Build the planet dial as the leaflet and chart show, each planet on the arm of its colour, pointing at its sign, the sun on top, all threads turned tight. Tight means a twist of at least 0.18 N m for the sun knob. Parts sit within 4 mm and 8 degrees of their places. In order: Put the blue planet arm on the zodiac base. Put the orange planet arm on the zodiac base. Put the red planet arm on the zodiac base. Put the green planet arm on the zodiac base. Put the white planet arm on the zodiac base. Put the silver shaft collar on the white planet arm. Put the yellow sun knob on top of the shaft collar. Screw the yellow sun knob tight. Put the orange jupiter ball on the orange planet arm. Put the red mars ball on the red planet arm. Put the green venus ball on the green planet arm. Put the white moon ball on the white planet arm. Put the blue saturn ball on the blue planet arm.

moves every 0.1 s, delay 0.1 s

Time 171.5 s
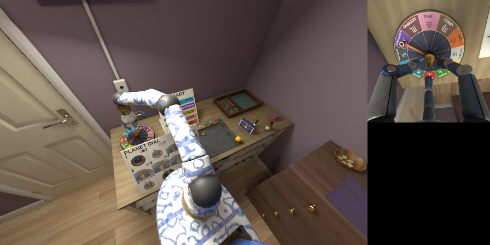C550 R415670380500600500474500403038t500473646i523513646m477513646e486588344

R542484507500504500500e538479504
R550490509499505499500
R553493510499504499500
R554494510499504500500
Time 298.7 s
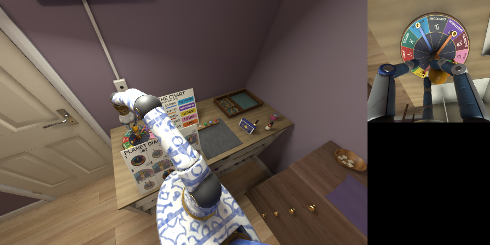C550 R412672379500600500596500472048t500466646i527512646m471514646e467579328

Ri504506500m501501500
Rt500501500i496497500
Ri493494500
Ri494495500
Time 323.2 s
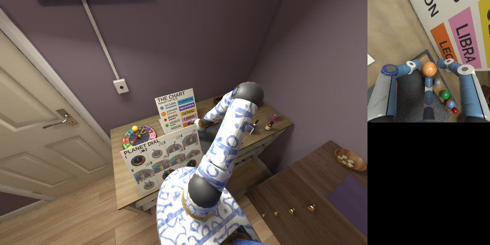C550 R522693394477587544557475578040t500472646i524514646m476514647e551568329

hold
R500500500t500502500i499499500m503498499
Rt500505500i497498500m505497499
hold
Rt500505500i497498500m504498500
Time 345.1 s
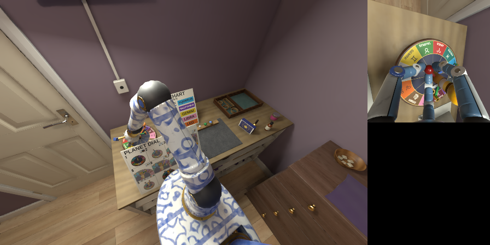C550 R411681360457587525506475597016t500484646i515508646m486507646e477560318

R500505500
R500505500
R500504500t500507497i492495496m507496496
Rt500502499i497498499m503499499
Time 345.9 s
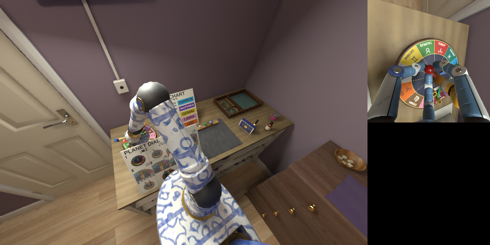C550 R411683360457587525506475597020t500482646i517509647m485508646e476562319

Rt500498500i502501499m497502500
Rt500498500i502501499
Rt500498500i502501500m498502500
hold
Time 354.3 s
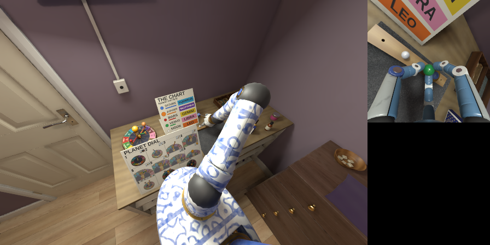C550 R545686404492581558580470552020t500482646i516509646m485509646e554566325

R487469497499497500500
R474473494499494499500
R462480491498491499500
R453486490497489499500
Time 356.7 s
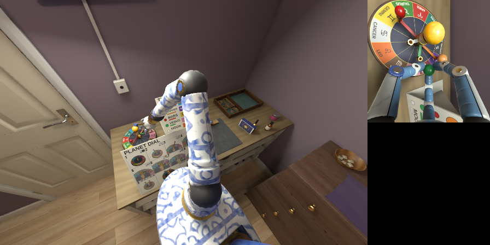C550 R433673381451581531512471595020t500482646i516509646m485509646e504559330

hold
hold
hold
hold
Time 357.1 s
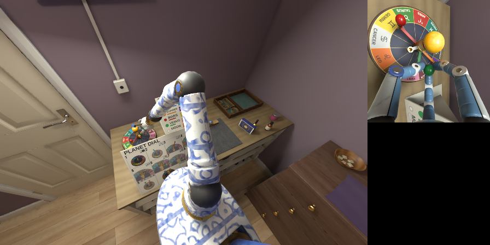C550 R431673380450581531511471595020t500482646i516509646m485509646e504560330

R500500500
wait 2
R500501500
R500501499
R499502498
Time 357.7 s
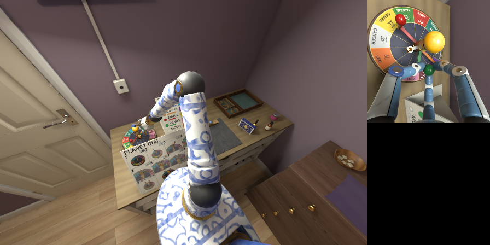C550 R431674380450581531511471595020t500482646i516509646m485509646e504560331

R499504498
R499506499
R500506499
R501505500
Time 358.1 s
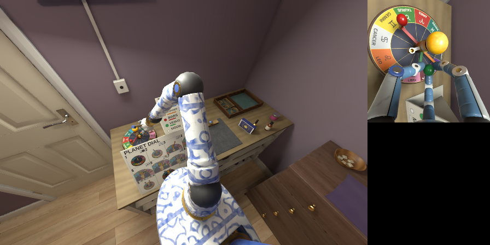C550 R430676379450581531511471595020t500482646i516509646m485509646e503561331

R501504500
hold
hold
hold
R500501500
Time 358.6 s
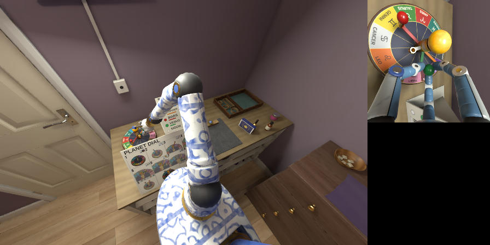C550 R430677379450581531511471595020t500482646i516509646m485509646e502562332

R500503500
R500504500
R500505500
R500505500
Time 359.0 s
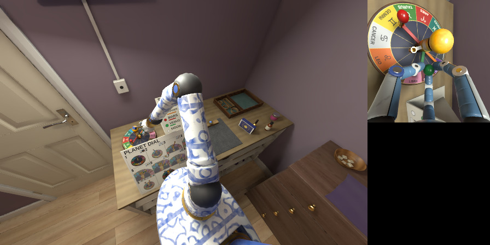C550 R430679379450581531511471595020t500482646i516509646m485509646e502563333

R500504500t500510496i489494495m511493495
Rt500503499i496498499m504498499
Rt500499500i501500500m499500500
Rt500499500i501500500m499500500
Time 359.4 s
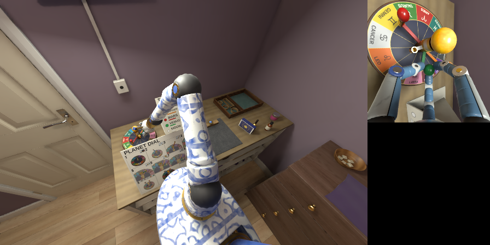C550 R430680380450581531511471595021t500482646i517510647m485509646e501563333

Rt500498499i501500499m498501499
Rt500498500i501501500m498501500
Rt500497500i502501499m497501500
Rm498501500
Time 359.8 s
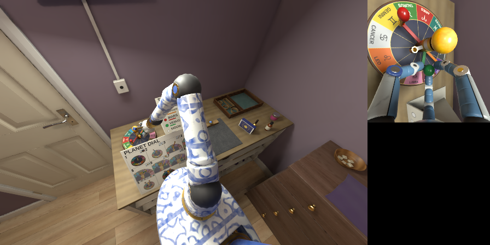C550 R430680379450581531511471595025t500479646i518510646m482510646e501563333

Rt500498500i502501500m498501500
hold
Ri501501501m499501501
hold
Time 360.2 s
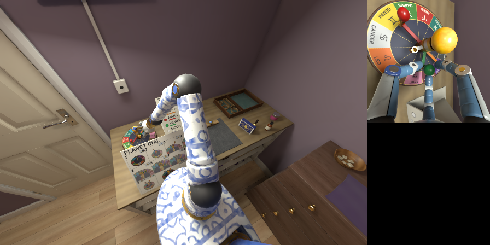C550 R430680379450581531511471595030t500477646i520511646m480511646e501563333

Rt500499500m499501500
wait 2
R501497499
R504494498
R512491497500499499500
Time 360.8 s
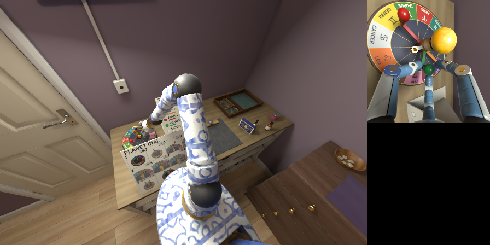C550 R431679379450581531511471595032t500476646i521512647m479512646e502562332

R520491499499499498500t500499500
R532495504499500496500t500503499i495497498m504497498
R541500508498499495500t500501501i499500500m501500501
R547503510497499494500t500503499i494497498m505497498
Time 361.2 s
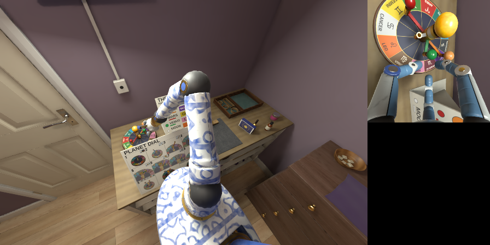C550 R444677380454584529509472596028t500477646i518511646m481511646e512559331

R550505512497499494500t500500501i501501501m499501501
R550506512497499494500
R550506512496499493500t500499501i502501501m498501501
R550505512496499493500e532506501
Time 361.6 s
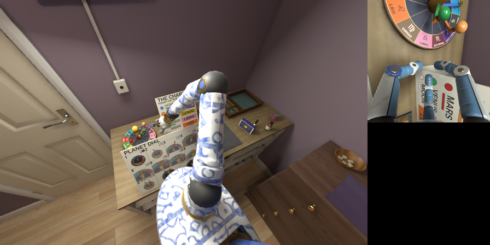C550 R465679384461589524505476597028t500477647i519511647m481511646e525561332

R550505512497500493500t500501500i499499500e531507500
R551505513497500493500i500499500e528507499
R550506512497499494500e524507499
R550506512497499494500m501500500e521507499
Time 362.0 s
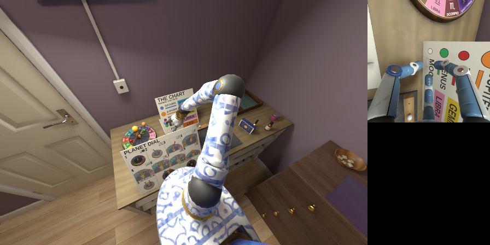C550 R487682389469593520502480598027t500478647i519510647m481511646e538564332

R550506512497499493500t500501500m501499500e520508499
R551505512497500493500
R551505512497500493500
R550506512497499493500
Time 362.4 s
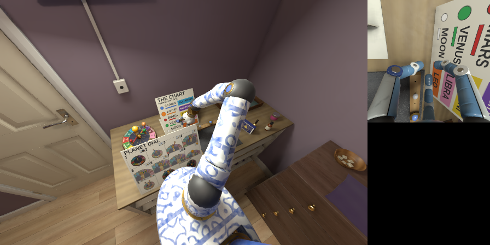C550 R506684393477596516500484599026t500479647i519510647m482510646e545566331

R549506512496499493500i499500500
R548506511496499494500
R545505510497500494500
R534504508498500495500
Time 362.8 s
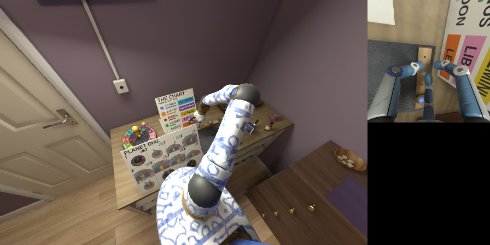C550 R527686397485598510497490599026t500479647i518510646m482510646e551571332

R521502506499500496500
R510501503
hold
hold
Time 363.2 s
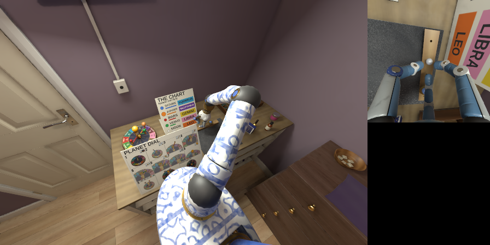C550 R535687399489599508497491600026t500479647i518510646m482510646e553574333

hold
hold
R499505500
R498510501
R498514501500499500500
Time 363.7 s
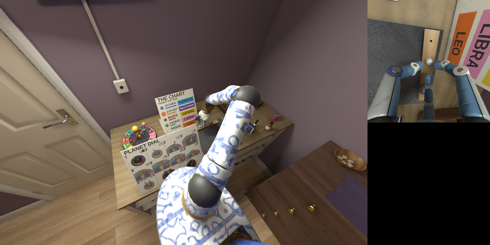C550 R535689399489599508497491600026t500479647i518510646m482510646e553575334

R498515501
R498513501
R498509501
hold
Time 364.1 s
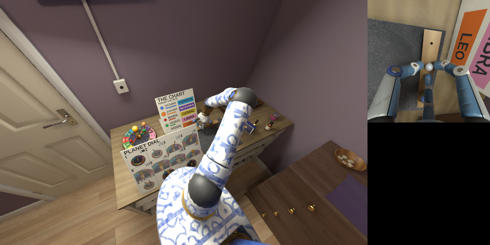C550 R534694400489599508496491600026t500479647i518510646m482510646e552577336

R500501500
hold
Rt500505500i496498500m504498500
hold
Rt500505500i496498500m504498500
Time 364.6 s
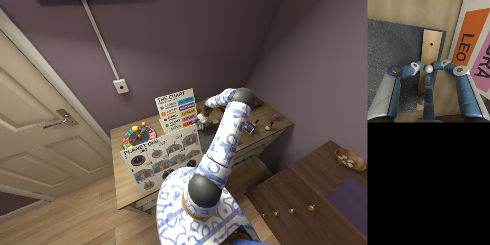C550 R534695400489599508496491600024t500480647i517510647m482510646e552578336

Rt500505500i496498500m504498500
Rt500501500i499500500m504498500
Rm504498500
Rt500505498i495496497m504498498
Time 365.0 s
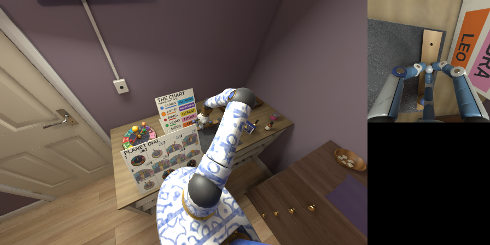C550 R534695400489599508496491600016t500485647i514509647m487508647e552578336

Rt500510496i488493494m508495495
Rt500511495i486492493m510494494
Ri487492493m510494494
hold
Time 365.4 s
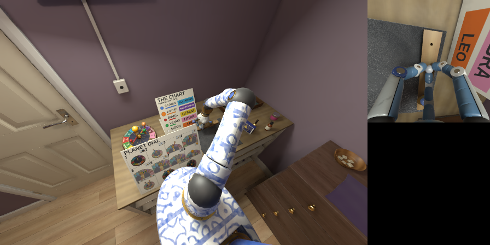C550 R534695400489599508496491600013t500486647i513508647m488507646e552578336

hold
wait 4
R500498500
R500494500e503498497
R500489500
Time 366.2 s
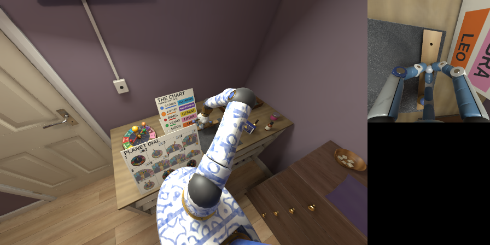C550 R534695400489599508496491600013t500486647i513508647m488507646e552578336

R500485499
R500485499
R500488500
R500492500
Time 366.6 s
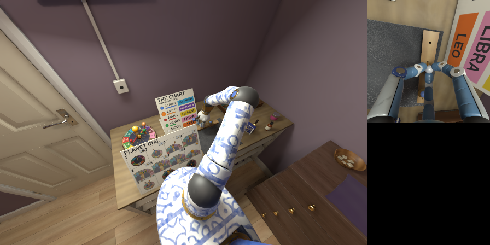C550 R534688400489599508496491600013t500486647i513508647m488507646e553574333

hold
hold
hold
R493499499500499500500
R484498496500497500500
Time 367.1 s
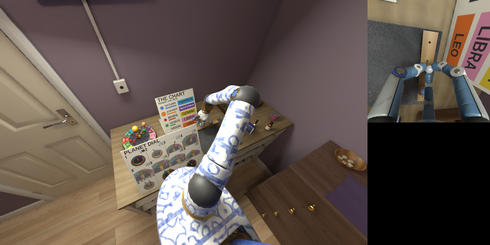C550 R534688400489599508496491600013t500486647i513508647m488507646e553574333

R471495492500495500500
R461494488500493500500i489492494
R454493487500491500500
R452493486499491500500e480491502
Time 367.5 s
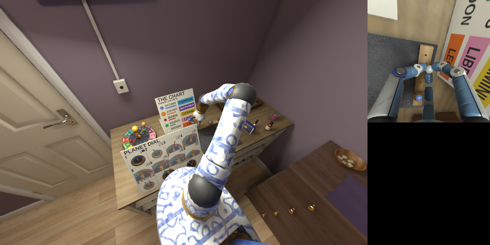C550 R522686397489599508489491599013t500486647i513508647m488507646e548571333

R451493486499491500500e479492503
R451493486500491500500e478493503
R451492486500490500500e477494502
R451492486500490500500e477495502
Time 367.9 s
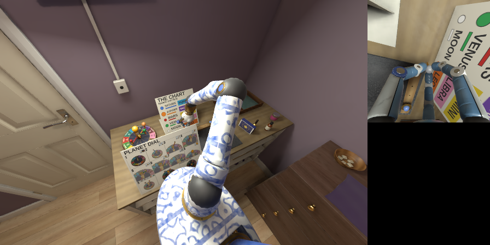C550 R502683391488599506476491597013t500486647i513508647m488507646e538567334

R450492486499491500500e476497503
R450493486499491500500e476498504
R451493486500491500500e476499503
R451492486500491501500
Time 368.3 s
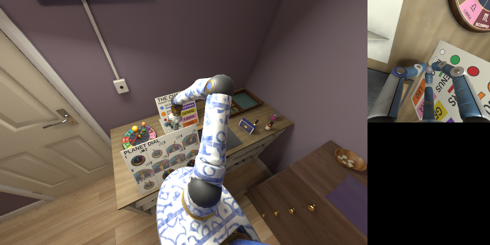C550 R478680385488599504461492592013t500486647i513508647m488507646e525565336

R451492486500491501500
R451493486500490501500
R450493486500490501500
R451492485500491500500
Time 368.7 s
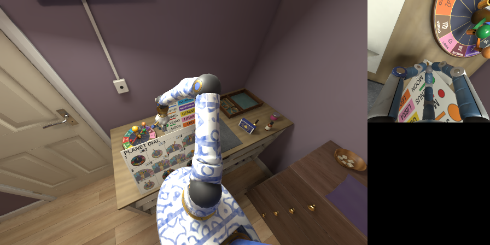C550 R457676379487599502449492585013t500486647i513508647m488507646e514565337

R451492486500491500500
R452493486500491501500e475509505
R453493487500491501500e476510505
R457493488500492501500e476510503
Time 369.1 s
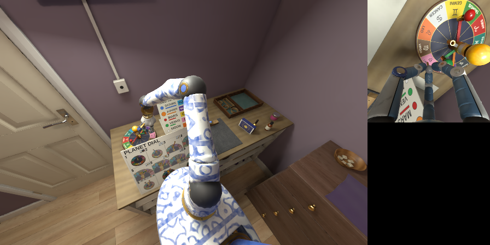C550 R439674374487599500439492579013t500486647i513508647m488507646e505568338

R467495490500494501500
R479497493500496501500
R490497497
hold
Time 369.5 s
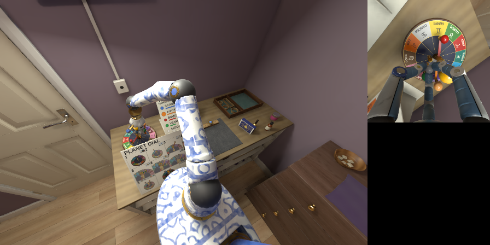C550 R425672370486599499432492573013t500486647i513508647m488507646e497571339

hold
hold
R500500500
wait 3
R500500500
R499501500
R498501500
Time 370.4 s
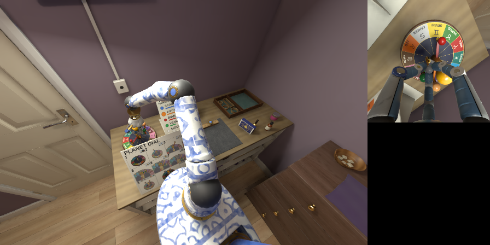C550 R424672370486599499432491573013t500486647i513508647m488507646e497571338

R497502500
R498504499
R499506499
R500506500
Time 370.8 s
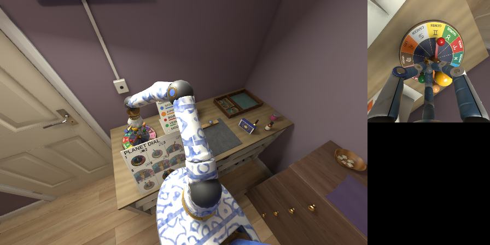C550 R423673370486599499432491573013t500486647i513508647m488507646e496572339

R500504500
hold
hold
hold
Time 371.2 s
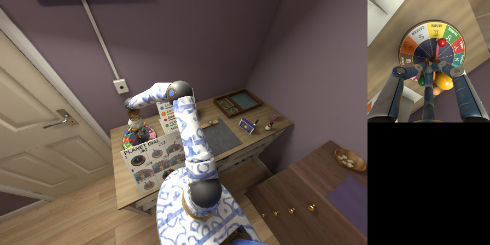C550 R423675370486599499432491573013t500486647i513508647m488507646e495573339

R500501500
R500503500
R500504500
R500505500
R500505500
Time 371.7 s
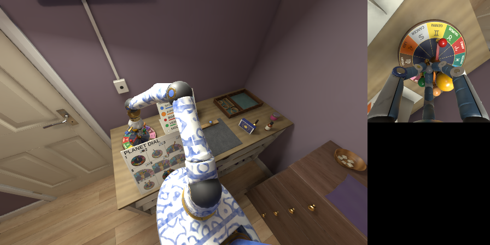C550 R423676370486599499432491573013t500486647i513508647m488507646e495573339

R500504500t500507497i492493496m508496496
Rt500502499i497498499m503498499
Rt500499500i500501500m499500500
Rt500499500i501501500m499501500
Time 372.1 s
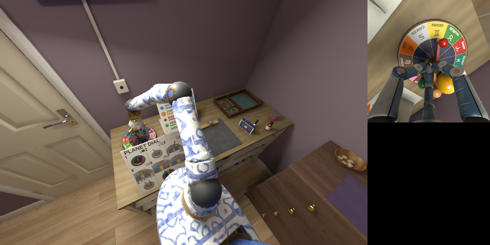C550 R423677370486599499432491573014t500486647i514508647m488507646e494574340

Rt500498500i501501500m498501500
Rt500498500i502501500m498501500
Rt500495500i504502500m496502500
Ri503501499
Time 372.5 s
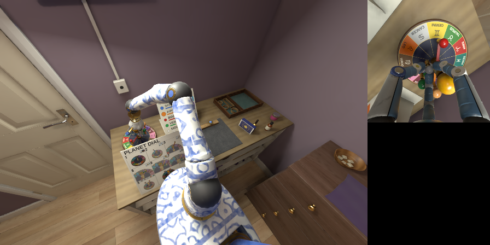C550 R423677370486599499432491573018t500483647i515509647m486508646e495574340

Ri501501499
hold
hold
hold
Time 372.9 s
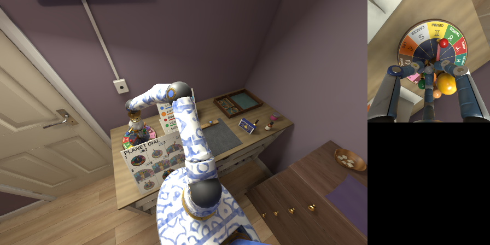C550 R423677370486599499432491573025t500479647i517511646m483510646e495574340

hold
R501497500
R501494500
R502489500
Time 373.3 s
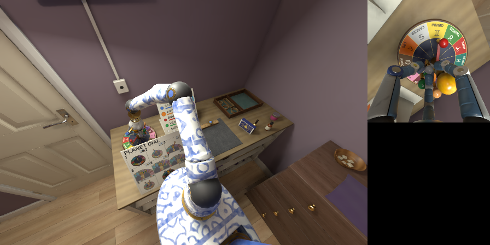C550 R423677370486599499432491573025t500479647i517511646m482510646e495574340

R502485500
R502480500
R501477500
R500479500
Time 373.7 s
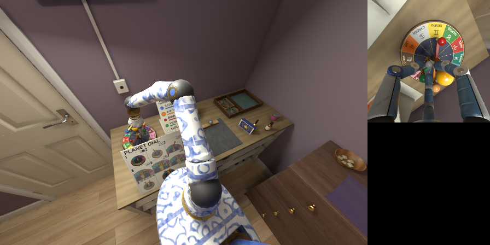C550 R424670370486599499432491573025t500479647i517511646m482510646e497569337

R500485500
R500492500
hold
R500500500
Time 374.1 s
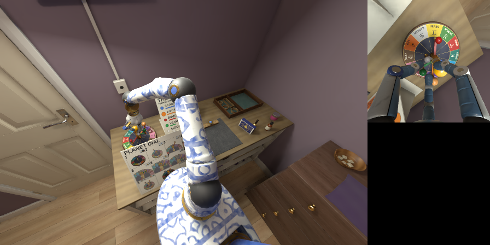C550 R424664370486599499432491573025t500479647i517511646m482510646e497568336

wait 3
Rt500497501i503501502m497502502
Rt500483505i516508505m485509505
Rt500464505i534519505m466520505
Rt500449499i545526499m455526499
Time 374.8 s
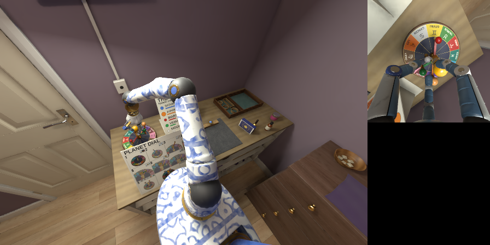C550 R424664370486599499432491573046t500468651i526515650m474515650e497568336

Rt500456494i538522495m461522495
Rt500476494m477513494
Rt500490497
hold
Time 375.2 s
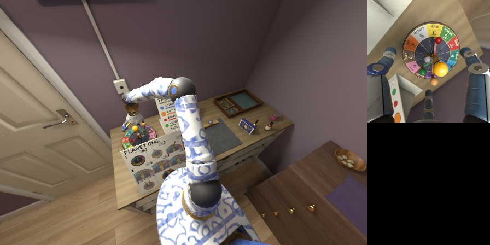C550 R424664370486599499432491573142t500420647i569539647m431540647e497568336

hold
Ri501501500
Rt500501500
R504500501t500508500i495497500m505497500
